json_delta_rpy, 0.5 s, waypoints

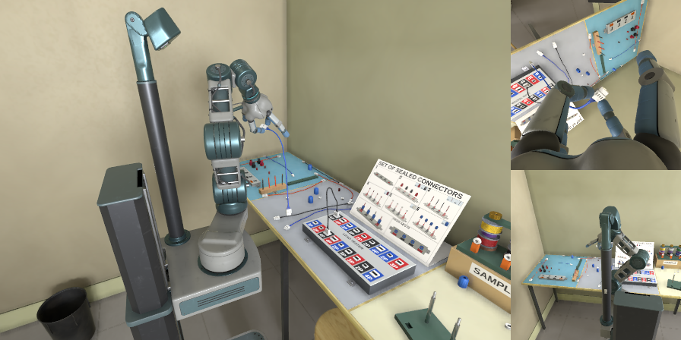R 332 279 456, 44 45 -78, 74 31 60, 16, tips 0 -17 157, 97 0 156, 0 18 157, -97 0 156. Base. Camera -63 -686 731, 31 86 -40, 93 -36 -5

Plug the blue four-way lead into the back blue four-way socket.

{"arm": {"position": {"x": 11.1, "y": -59.3, "z": 0.8}, "rotation": {"roll": -3.1, "pitch": -0.3, "yaw": -4.7}, "grip": 0.01, "thumb": {"thumb_x": 0.0, "thumb_y": 5.1, "thumb_z": -2.4}, "index": {"index_x": 0.6, "index_y": 0.0, "index_z": -0.5}, "middle": {"middle_x": 0.0, "middle_y": -9.7, "middle_z": -4.7}, "ring": {"ring_x": -0.6, "ring_y": 0.0, "ring_z": -0.5}}, "base": {"forward": -0.1, "left": 0.0, "turn_left": 0.0}}
